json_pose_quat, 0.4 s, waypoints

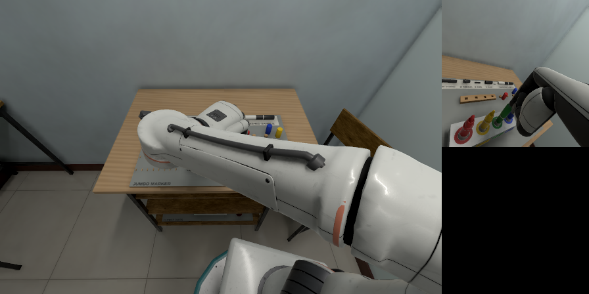R 411 277 990, 34 -4 -94, 85 -42 32, 0, tips 30 63 114, 24 69 177, 9 62 106, -14 57 94, -32 55 85. Camera 14 177 1435, 61 16 -77, 26 -97 0
{"arm": {"position": [0.411, 0.277, 0.990], "rotation": [0.107, 0.833, 0.526, 0.135], "gripper": 0.000, "thumb": [0.030, 0.063, 0.114], "index": [0.024, 0.069, 0.177], "middle": [0.009, 0.062, 0.106], "ring": [-0.014, 0.057, 0.094], "little": [-0.032, 0.055, 0.085]}}

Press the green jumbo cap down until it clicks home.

{"arm": {"position": [0.411, 0.276, 0.978], "index": [0.024, 0.068, 0.177], "middle": [0.009, 0.062, 0.105]}}
